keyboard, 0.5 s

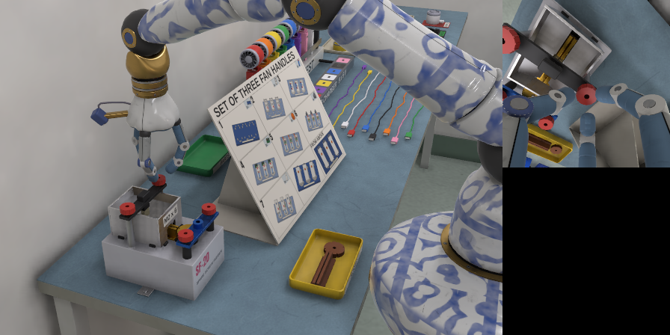R -168 534 953, 1 100 1, 25 -1 97, 27, tips 0 -22 146, 20 9 146, -17 12 147. Base. Camera 714, 0 49 87, 100 0 0

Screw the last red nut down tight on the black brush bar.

> d15 r37 s7 q12 z43 thumb 0 -17 0 index 14 10 0 middle -14 7 0
